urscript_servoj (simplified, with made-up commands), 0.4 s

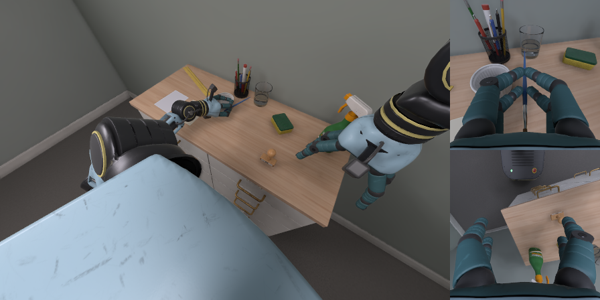R joints 109 15 -84 104 111 -96 1, 348 21 262, 0 0 -100, 0 100 0, 112, tips 19 -66 131, 19 66 131, -19 66 131, -19 -66 131. L joints -37 26 37 122 -118 34 -112, 441 461 82, 92 1 -38, 1 -100 1, 0, tips 19 6 131, 19 -8 131, -19 -10 132, -19 10 132. Torso joints 717. Camera 95 56 544, 34 42 -84, 78 -63 0
right: servoj([1.9110, 0.2703, -1.4578, 1.8182, 1.9412, -1.6808, 0.0165])
right: rq_move(0)
right: set_thumb([0.019, -0.066, 0.131])
right: set_index([0.019, 0.066, 0.131])
right: set_middle([-0.019, 0.066, 0.131])
right: set_ring([-0.019, -0.066, 0.131])
left: servoj([-0.6464, 0.4593, 0.6450, 2.1321, -2.0621, 0.5877, -1.9589])
left: rq_move(255)
left: set_thumb([0.019, 0.006, 0.131])
left: set_index([0.019, -0.008, 0.131])
left: set_middle([-0.019, -0.010, 0.132])
left: set_ring([-0.019, 0.010, 0.132])
set_torso([0.717])

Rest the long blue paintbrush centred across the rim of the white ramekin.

right: servoj([1.9110, 0.2719, -1.4576, 1.8191, 1.9418, -1.6817, 0.0160])
left: servoj([-0.4965, 0.7429, 0.7194, 1.6518, -1.3064, 0.8668, -2.6483])
left: rq_move(254)
left: set_thumb([0.019, 0.004, 0.130])
left: set_index([0.019, -0.005, 0.130])
left: set_middle([-0.019, -0.006, 0.131])
left: set_ring([-0.019, 0.006, 0.130])
